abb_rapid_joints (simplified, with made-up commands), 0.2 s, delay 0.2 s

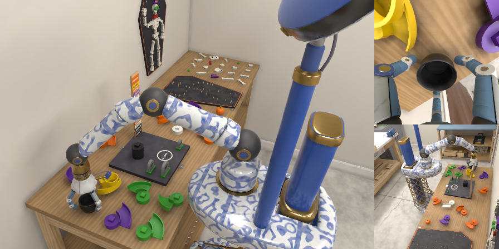R joints -12 61 20 74 -23 49 -68, 579 230 32, -1 0 -100, -28 96 0, 86, tips 0 -53 147, 42 24 146, -44 26 147. Torso joints 576. Base. Camera -30 819 999, 28 -75 -59, -93 -38 5
MoveAbsJ [-12.2,60.9,19.9,73.9,-22.9,49.4,-68.5], v10, fine, tool0;
g_MoveTo 85.8;
Set_thumb [0.0,-53.0,146.5];
Set_index [42.2,24.2,146.5];
Set_middle [-44.1,25.7,146.9];
Set_torso [575.8];
Set_base [0.0,0.0,0.0];

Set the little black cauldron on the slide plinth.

MoveAbsJ [-12.2,60.8,19.9,74.1,-23.0,49.2,-68.4], v10, fine, tool0;
g_MoveTo 72.1;
Set_thumb [0.0,-45.6,146.5];
Set_index [36.0,20.9,146.5];
Set_middle [-37.8,21.7,146.9];
